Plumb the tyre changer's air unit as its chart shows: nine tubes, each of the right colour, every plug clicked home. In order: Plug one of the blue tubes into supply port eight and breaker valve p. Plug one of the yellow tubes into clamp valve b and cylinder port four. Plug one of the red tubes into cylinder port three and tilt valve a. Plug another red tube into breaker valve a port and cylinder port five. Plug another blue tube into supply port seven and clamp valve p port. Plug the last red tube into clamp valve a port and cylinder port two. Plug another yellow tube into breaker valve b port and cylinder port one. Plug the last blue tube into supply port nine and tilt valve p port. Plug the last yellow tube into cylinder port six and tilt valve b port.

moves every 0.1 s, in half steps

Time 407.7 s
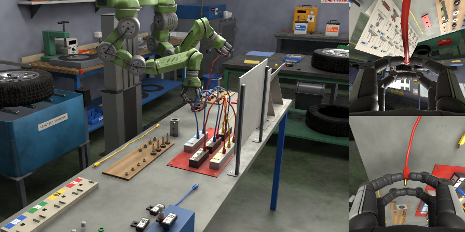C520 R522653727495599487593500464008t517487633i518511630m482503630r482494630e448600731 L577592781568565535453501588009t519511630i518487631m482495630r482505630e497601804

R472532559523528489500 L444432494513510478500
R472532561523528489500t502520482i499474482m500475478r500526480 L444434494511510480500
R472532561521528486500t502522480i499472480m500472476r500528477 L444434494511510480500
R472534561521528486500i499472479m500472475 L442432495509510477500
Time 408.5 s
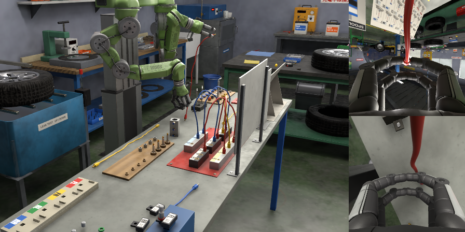C520 R512667752514598514572500431000t518495627i518504628m482503630r482494630e426605727 L555564778588537529469500595009t517512630i518487631m482495630r482505630e488602806

R492526519506508493500i500475480 L480474498
Rt500516487i500474478 L496494499
R502500500m500469472r500531473
hold
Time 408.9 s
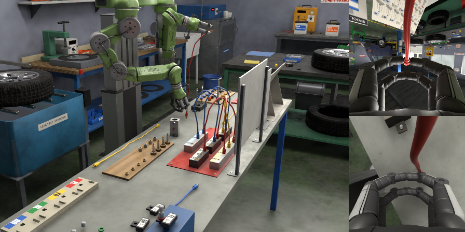C520 R510672756519597517568500427000t519495629i518505629m482504632r482495631e424606726 L551559778591531527471500596009t517512630i518487631m482495630r482505630e487601806

Rt500515488i500477480m500474476r500526476 L500500500
Rt500511492i500482486m500480482r500521482
Rt500507493i500485488m500483484r500518484
Rt500497498i500499496m500497493r500503493
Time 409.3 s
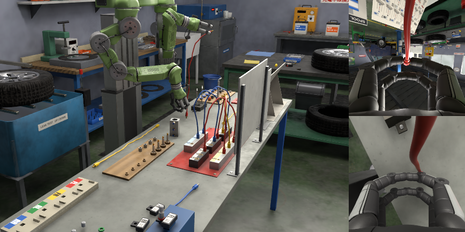C520 R510672756519597517568499427000t519495629i518504629m482505631r482495630e424606726 L551559778591530528471500596009t517512630i518487631m482495630r482505630e487601806

Rt500485501i500515501m500514499r500486499
Rt500481503i500521502m500520501r500480501
Rt500485503
Rt500493501i500510502r500489502
